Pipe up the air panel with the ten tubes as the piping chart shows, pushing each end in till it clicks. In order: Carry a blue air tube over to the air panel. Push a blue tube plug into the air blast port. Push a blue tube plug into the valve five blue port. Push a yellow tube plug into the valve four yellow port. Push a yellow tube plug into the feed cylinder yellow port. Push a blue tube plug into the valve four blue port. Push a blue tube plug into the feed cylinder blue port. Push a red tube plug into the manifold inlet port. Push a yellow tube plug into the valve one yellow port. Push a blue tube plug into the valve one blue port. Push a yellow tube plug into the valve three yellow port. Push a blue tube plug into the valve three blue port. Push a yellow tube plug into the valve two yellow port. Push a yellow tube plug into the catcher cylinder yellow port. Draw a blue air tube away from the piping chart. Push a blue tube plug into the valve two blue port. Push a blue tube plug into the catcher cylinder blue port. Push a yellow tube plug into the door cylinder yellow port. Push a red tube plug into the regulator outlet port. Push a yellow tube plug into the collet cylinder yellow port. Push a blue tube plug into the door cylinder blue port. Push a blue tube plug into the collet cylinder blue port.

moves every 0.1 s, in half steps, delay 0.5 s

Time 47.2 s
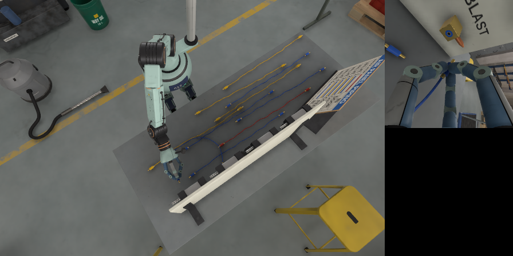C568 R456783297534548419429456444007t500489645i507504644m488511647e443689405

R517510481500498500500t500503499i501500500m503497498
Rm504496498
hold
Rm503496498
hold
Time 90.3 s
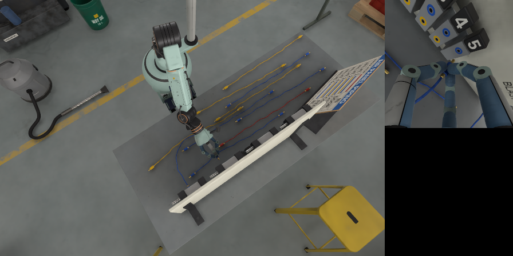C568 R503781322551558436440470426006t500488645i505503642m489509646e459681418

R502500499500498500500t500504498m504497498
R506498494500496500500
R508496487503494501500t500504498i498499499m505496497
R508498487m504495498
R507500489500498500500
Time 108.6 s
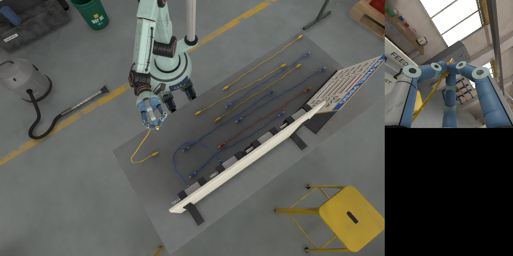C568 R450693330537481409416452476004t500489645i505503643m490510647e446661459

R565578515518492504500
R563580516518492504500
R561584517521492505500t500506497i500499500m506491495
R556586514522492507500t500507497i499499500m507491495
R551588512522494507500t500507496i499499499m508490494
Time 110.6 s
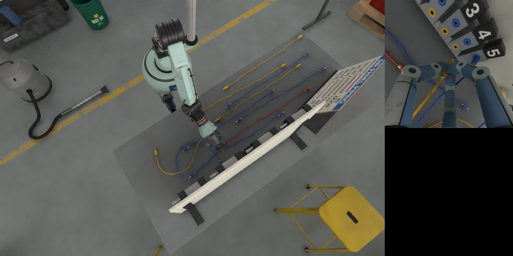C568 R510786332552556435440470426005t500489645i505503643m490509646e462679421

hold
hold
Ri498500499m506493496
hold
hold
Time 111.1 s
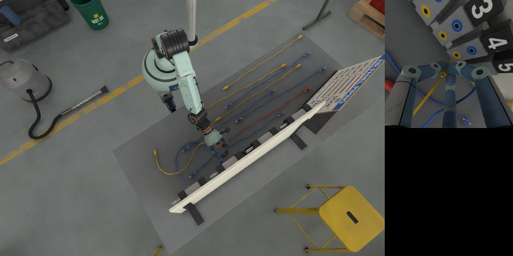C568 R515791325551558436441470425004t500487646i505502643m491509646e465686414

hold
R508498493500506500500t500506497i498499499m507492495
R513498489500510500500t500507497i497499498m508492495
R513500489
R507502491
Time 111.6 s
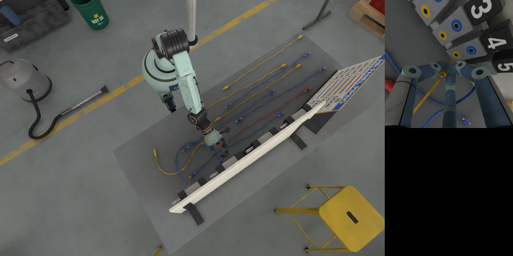C568 R515791325551558436440470425004t500487646i505502643m491509646e465686414

R502502493
R501502496
R501502496
R501502496
R501502497500502500500
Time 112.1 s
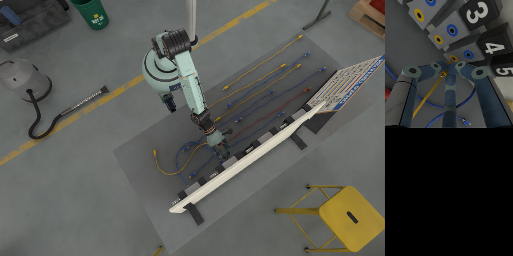C568 R517790323548558434437471428004t500487646i504502643m492509646e467686414

R503500497
hold
R503500497
R504500494
R504500494
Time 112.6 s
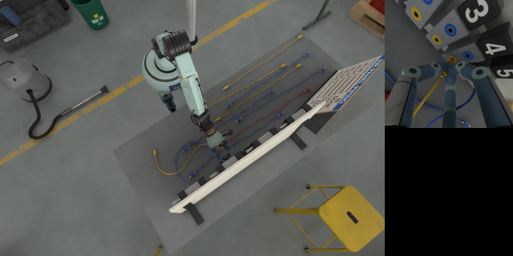C568 R517791322548558434437470428003t500487646i504502642m492509646e467687414

R504500492t500508496i496498498m509491494
R506500492t500509495i494498497m510490493
Rt500510495i494497497m511490493
hold
hold
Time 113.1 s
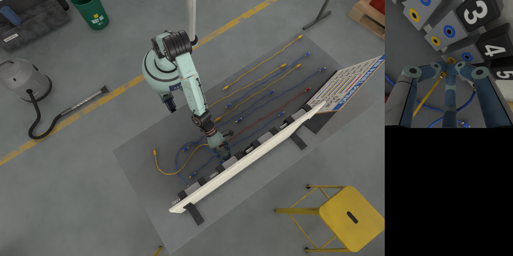C568 R518791321547558434437471429003t500488646i504501642m492508646e468688413

hold
hold
hold
hold
R503502497
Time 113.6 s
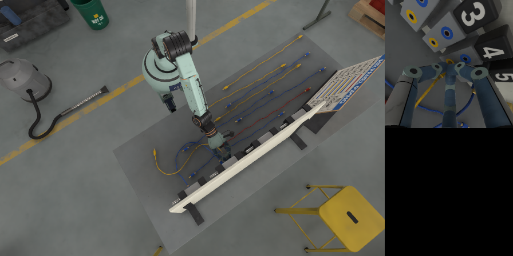C568 R518791320547558434436471429000t500490645i503501642m493508646e468688413

Rt500509496i494497496m512490492
R505502496
hold
R503502497i493496496
Rt500499501i504503503m499497500
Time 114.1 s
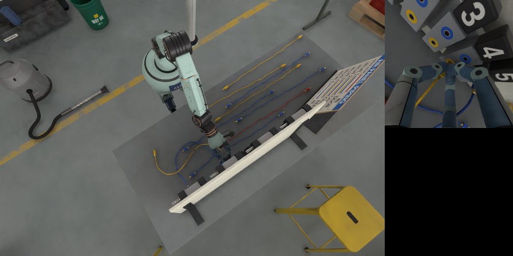C568 R518791320547558434436471429000t500490645i503501642m493508646e468688413

Rt500503499i499500501m505494497
Rt500508496i493497496m510490493
Rt500492501i511507503m492501501
R500504500t500490501i513508503m490502501
hold
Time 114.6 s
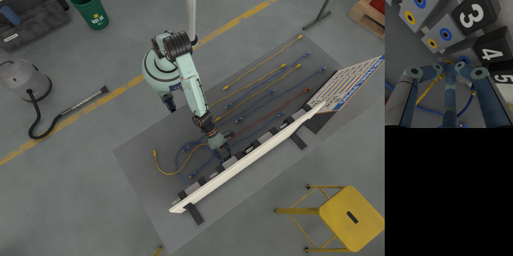C568 R519790320547558434436470429000t500491645i503501642m494507645e468688413

Rm493502501
R500500500497500499500t500499500i505503502
R499504504488500491500i505503502m499501500
R498508507478500485500i506503503
R494510506471500483500i504502502m501500500
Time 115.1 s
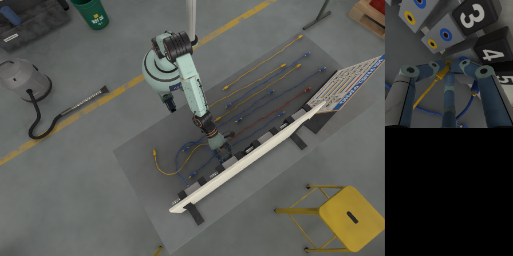C568 R519791320548558434437470429015t500483646i512507645m487508646e468688413

R494512506467502480500i501500501
R494512508469502479500i499499499
R494512508469502479500
R494512508470502481500
R496510506475500483500
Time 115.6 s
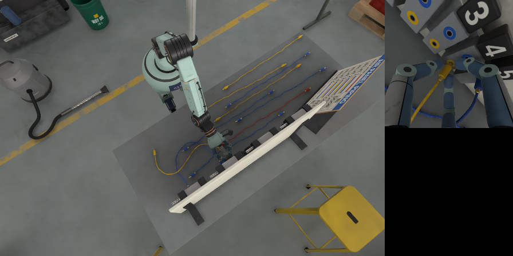C568 R518792321551546428434467432024t500480646i517510647m483510647e469690411

R498506505483500489500
hold
hold
hold
R501500497t500505500i496498500m505497500
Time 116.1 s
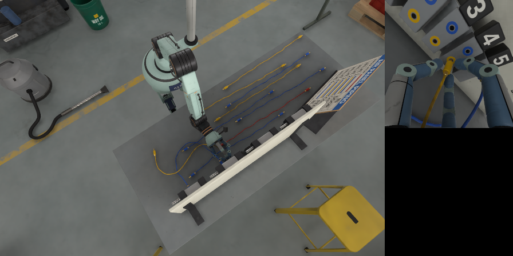C568 R517794322555516418427462443023t500480646i517509646m484510647e472702403

R499502498
Rt500505500i496498500m505497500
R500500500t500505500i496498500m505497500
R501496497t500505500i496498500m505497500
R503494497t500499500i496498500m501499499
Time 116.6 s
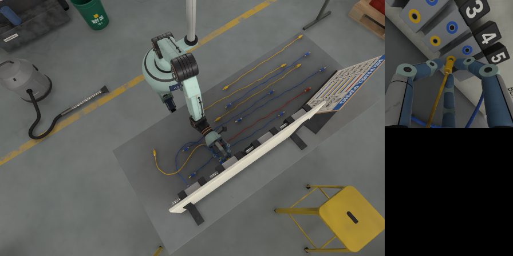C568 R517794323556510418426461445022t500481646i517509646m484510647e473706400

R504496492t500506497i493496496m509495495
R508498487t500517491i480489487m521488486
R510500486t500526485i471484477m531483476
R510500486t500527483i469482474m533481472
R510500486m532481473
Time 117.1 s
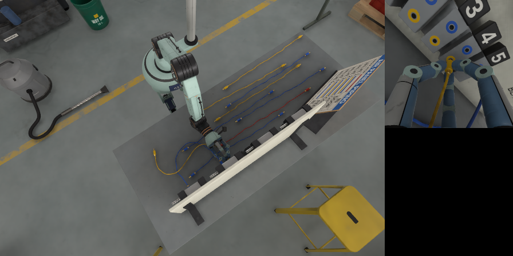C568 R517794322556510418426461445010t500487647i512507647m489506648e473706400

R511500483i470482475
hold
hold
hold
R499500498
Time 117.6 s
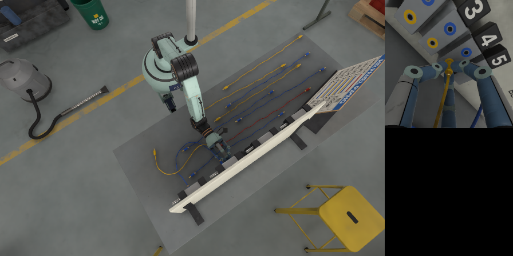C568 R518794320556510418426461445006t500489646i510506646m491505646e473706400

R496498506t500525484i470483476m532482474
Rt500519489i477487483m524486482
Rt500505496i492495495m508495494
Rt500496500i503502500m496502499
R497500503t500495500i505503501m495503500
Rt500495501i505503501m495504501
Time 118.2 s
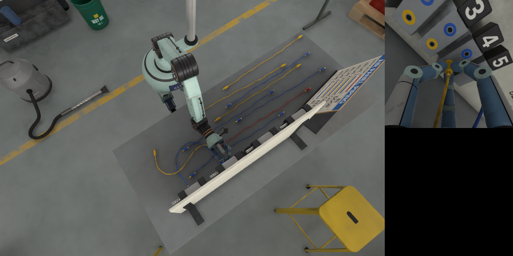C568 R518794320556510418426461445006t500489646i510506646m491505646e473707400

R498498505t500493501i507504501m493505501
R489490517t500493500i506503500m494504500
R478476529t500496500
R466454537500508500500m498501500
R461432539498518501500
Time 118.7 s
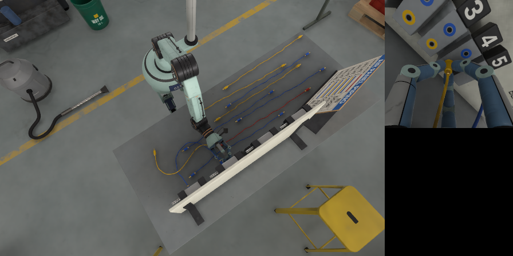C568 R518794320556510418426461445013t500485646i512507646m488507646e473706400

R456422537496528501500
R454422531496536501500
R452426525496538501500
R450430522496540501500
R447438517497540503500
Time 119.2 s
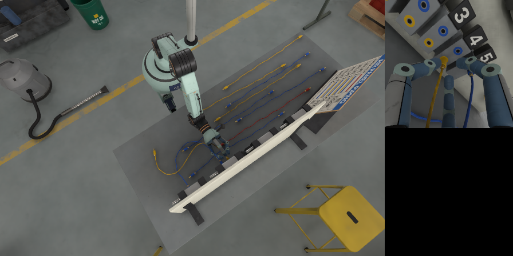C568 R513788326554510416425461447029t500477647i519511647m481511646e471700404

R446444515499540504500
R445450513501540502500
R443454512501542502500
R442462510503542503500
R439470507505540502500
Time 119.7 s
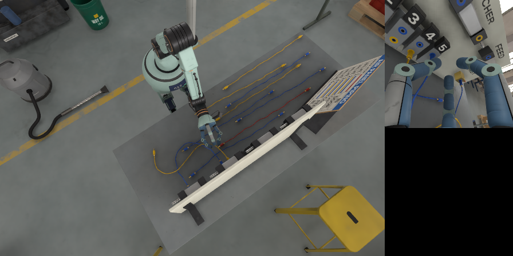C568 R500768334527508404413459472029t500478647i520511647m480511647e469682421

R438478505507538502500
R436484506509540501500
R436494504510540499500
R435502502512538498500
R437514501514538497500
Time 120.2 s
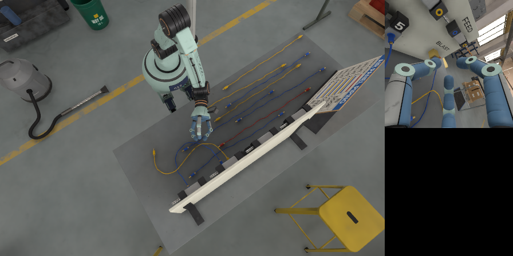C568 R484755338491509401410457504029t500478647i520511647m480511647e466673433

R441522500513538495500
R444532498514536493500
R449538499514536491500
R455544499516536490500
R459548498515534488500
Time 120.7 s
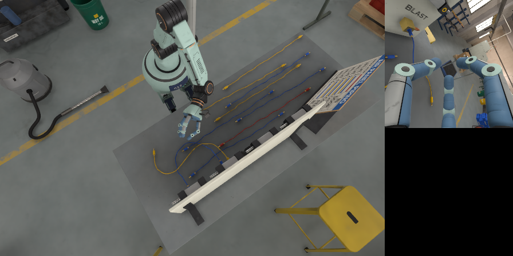C568 R466752340458518411416456531029t500478647i520511647m480511647e464671437

R463554496514532486500
R465558497514532486500
R469560496514532485500
R471566495513532483500
R475570496511532483500
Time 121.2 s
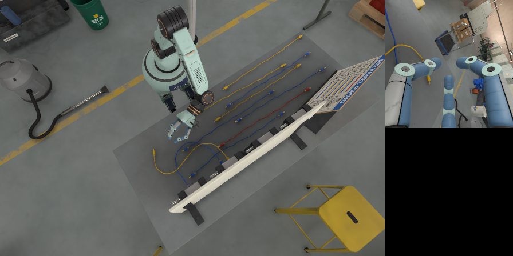C568 R450762340434532433426456551029t500478647i520511647m480511647e465675430

R478574497510532481500
R480576497509530482500
R482576496507526483500
R484564497504518488500
R487548498502510493500
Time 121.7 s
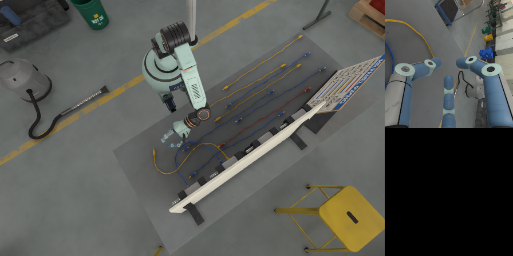C568 R441778340423549459438458566029t500478647i520511647m480511647e467683418

R494526500501504496500
hold
R500500500
hold
R497502499t500506500i495497500m505497500
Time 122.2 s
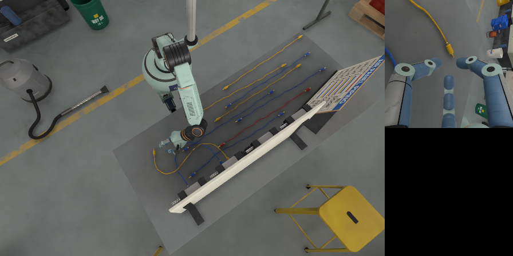C568 R436798339424563483450461578029t500478647i520511647m480511647e466695406

R481510494500504500500i491495500m509495500
R460520489500508500500t500506500i496498500m505497500
R444528486500512500500t500506500i495498500m505497500
R438530486500512500500t500503499i497498499m503498499
R446520491500498500500t500506497i492495496m508495496
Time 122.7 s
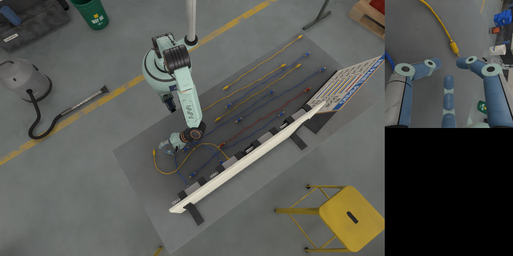C568 R435802339425564484451462578029t500478647i520511647m480511647e466697404

R456508496500480500500t500502499i498499499m502499499
R466500499500470500500t500504499i496498498m505497498
R470498500500468500500t500506498i494497497m507496497
R471500497500468500500t500506497i493496496m508496495
R473500495499468498500t500496502i503502502m496502502
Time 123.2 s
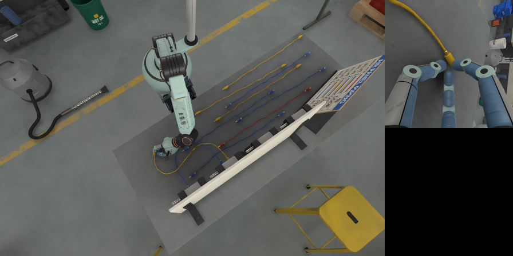C568 R423808336424564491457462582011t500487646i512507646m488507647e461702399

R472500493499468498500i504502503
R473500490500468500500
R473502490500468500500
R473502488500468500500m499501501
R474502486500468500500t500498501
